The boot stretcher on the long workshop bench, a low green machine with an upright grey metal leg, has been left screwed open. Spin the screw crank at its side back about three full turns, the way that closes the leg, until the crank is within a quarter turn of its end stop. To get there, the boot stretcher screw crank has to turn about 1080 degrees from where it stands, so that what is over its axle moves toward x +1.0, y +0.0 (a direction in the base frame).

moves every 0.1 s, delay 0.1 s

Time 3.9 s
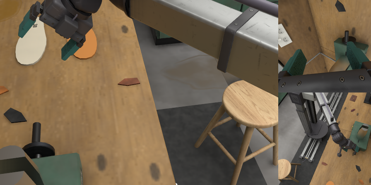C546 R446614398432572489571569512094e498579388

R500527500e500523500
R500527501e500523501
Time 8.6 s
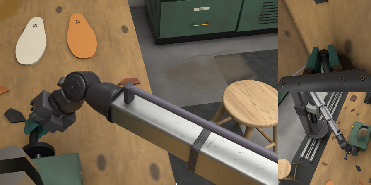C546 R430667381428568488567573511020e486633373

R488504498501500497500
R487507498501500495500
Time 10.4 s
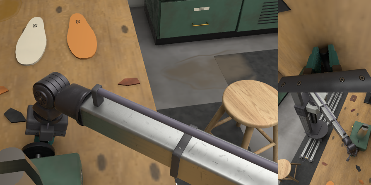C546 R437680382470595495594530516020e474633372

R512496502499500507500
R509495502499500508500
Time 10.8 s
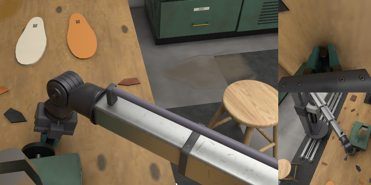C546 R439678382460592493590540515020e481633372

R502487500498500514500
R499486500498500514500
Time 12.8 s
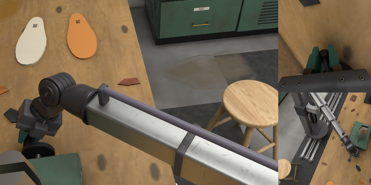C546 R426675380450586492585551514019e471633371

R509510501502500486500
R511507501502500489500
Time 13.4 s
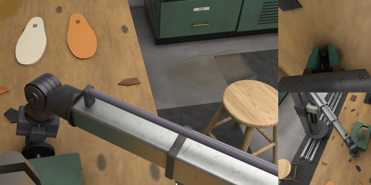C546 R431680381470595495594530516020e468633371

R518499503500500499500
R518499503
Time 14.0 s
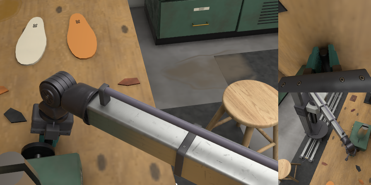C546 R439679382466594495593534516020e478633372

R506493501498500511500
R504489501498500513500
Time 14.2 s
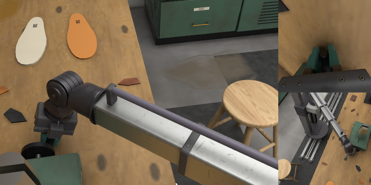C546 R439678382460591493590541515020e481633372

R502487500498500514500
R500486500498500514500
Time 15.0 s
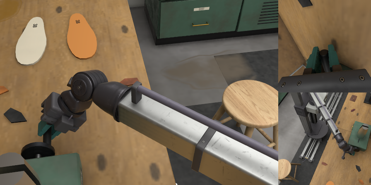C546 R438669382434574489573567512020e490633373

R487496498
R493499499500500502500
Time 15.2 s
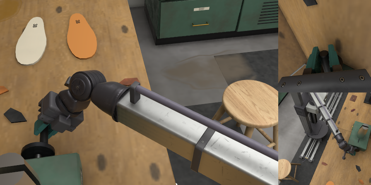C546 R435668382432572488571569512020e489633373

hold
hold
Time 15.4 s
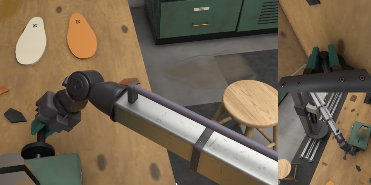C546 R434668382431571488570570512020e489633373

hold
R487496498500500503500
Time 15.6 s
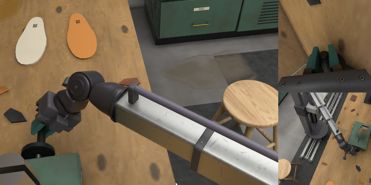C546 R434668382431571488570570512020e489633373

R478494496499500505500
R477496496
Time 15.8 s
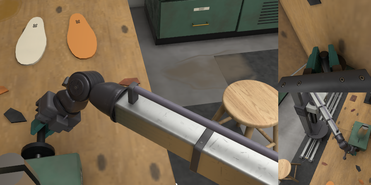C546 R432667381429569488568572512020e487633373

R483500497500500499500
R488503498501500497500
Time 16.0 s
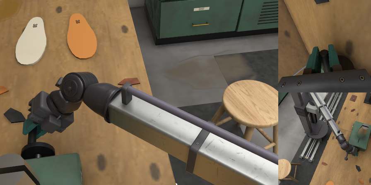C546 R429667381428569488568573511020e485634373

R488506498501500495500
R492511499502500491500
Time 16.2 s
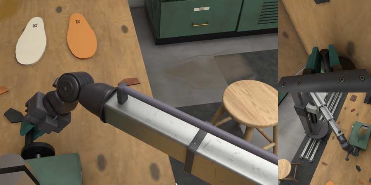C546 R428668381431572489571570512020e481634373

R497514500502500487500
R501517500502500484500
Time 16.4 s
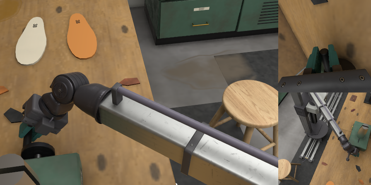C546 R426671380436577490575564513020e478633372

R503516500503500483500
R506514500503500483500
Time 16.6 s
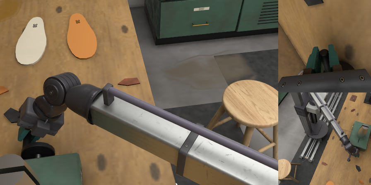C546 R426674380445583491582556514020e473633372

R508512500503500484500
R509510501502499486500
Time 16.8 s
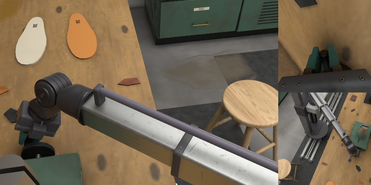C546 R426677380455589493588546515019e469633371

R511508501502499488500
R513504502501500492500
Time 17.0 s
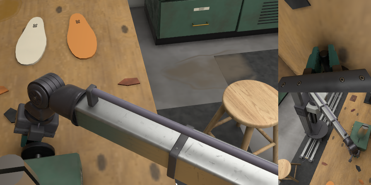C546 R428679380464593494592537515020e467633371

R515503502501500494500
R516501502500500496500
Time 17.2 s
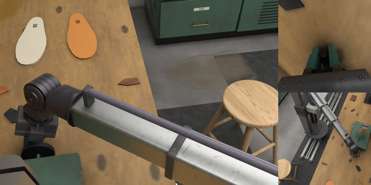C546 R429680381468595495593532516019e467633371

R516500503
R518499503
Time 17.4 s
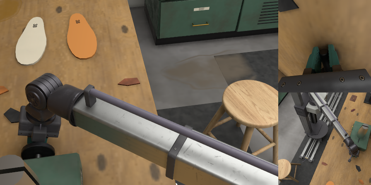C546 R431680381470595495594530516020e468633371

R519499503
R516499503500500502500
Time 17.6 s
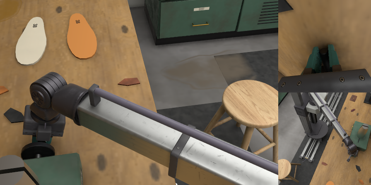C546 R435680382471595495594530516020e472633372

R515497503500500504500
R512496502499500506500
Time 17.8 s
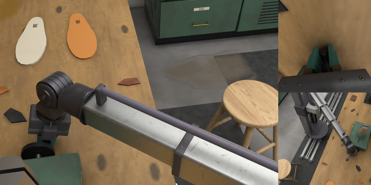C546 R438680382469595495593532516020e476633372

R509495502499500508500
R506493501498500511500
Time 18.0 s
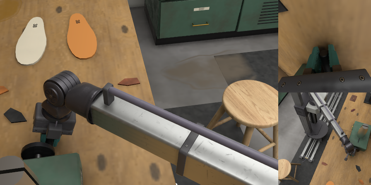C546 R439679382464593494592537515020e479633372

R504489501498500514500
R502487500498500515500
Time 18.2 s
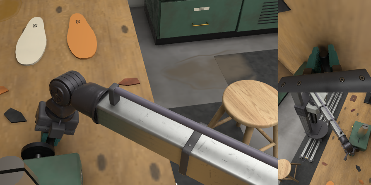C546 R439677382456589492588545515020e483633373

R499487500498500514500
R497487500498500513500
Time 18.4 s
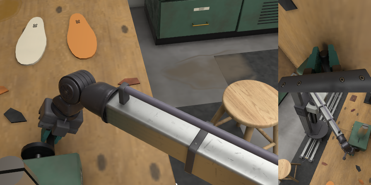C546 R440675382449586492584552514020e485633373

R494487500498500512500
R490489499498500510500
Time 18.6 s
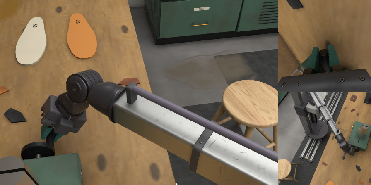C546 R440672383440580490578561513020e490633373

R487490499499500509500
R485493498499500507500
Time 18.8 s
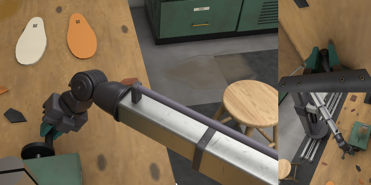C546 R439670382436576489575565513020e491633374

R486496498499500505500
R487497498
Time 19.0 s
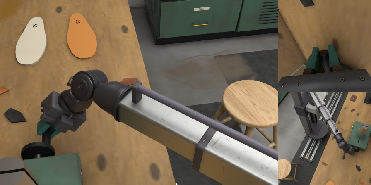C546 R437669382432573489572569512020e490633374

R490498498500500502500
hold
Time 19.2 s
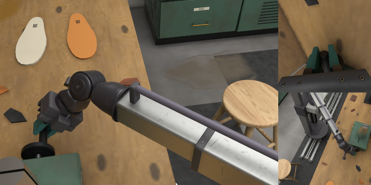C546 R435668382431572488571570512019e489633374

hold
hold
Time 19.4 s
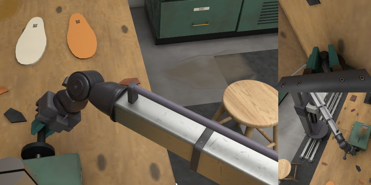C546 R434668382431572489571570512020e489633373

R497500500500500501514
R497500501500500501528
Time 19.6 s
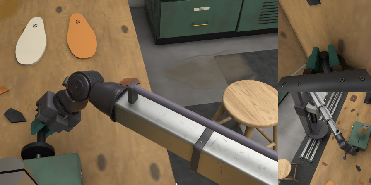C546 R434668382431571489570570512020e489633373

R497500504
R497500508500500500540
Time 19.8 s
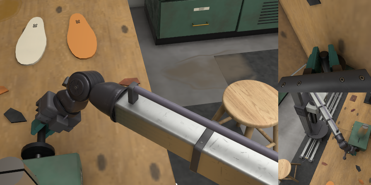C546 R434668382431571489570570512027e488633374

R498499515500500501535
R500496521500500503540
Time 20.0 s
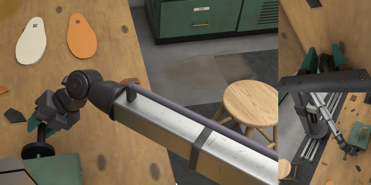C546 R434668385430571488570571512045e488633376

R505490527499500507500
R512484530498500512530
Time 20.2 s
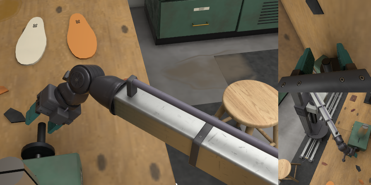C546 R434666390428568488567573512063e490633381

R521479530497500515500
R527478526497500517500
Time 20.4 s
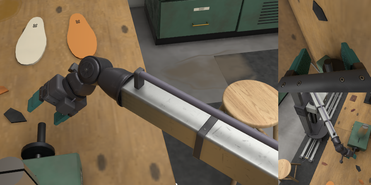C546 R438662396421560487559580510081e496633387

R530477521497500517500
R529478516498500515500
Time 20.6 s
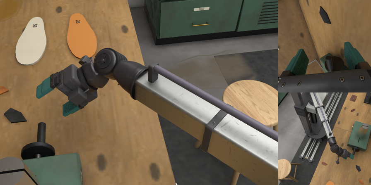C546 R444658401415550486549587508084e504634391

R523482511498500511500
R516488506499500507500
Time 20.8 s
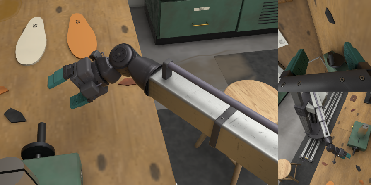C546 R449654404411543485542591507084e510634393

R508494502
R503497501500500501500
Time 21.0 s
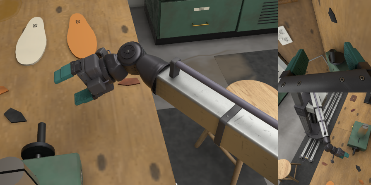C546 R451653404410540485539592507084e513633394

hold
hold
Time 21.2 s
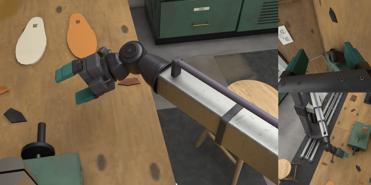C546 R451653404409540485539592507084e513633394

hold
hold
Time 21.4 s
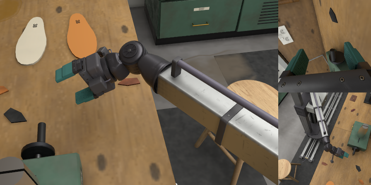C546 R451653404409540485539592507084e513633394

hold
hold
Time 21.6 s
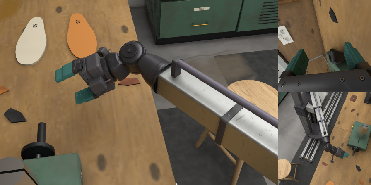C546 R451653404409540485539592507084e513633394

hold
hold
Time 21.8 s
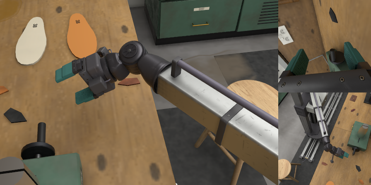C546 R451653404409540485539592507084e513633394

done
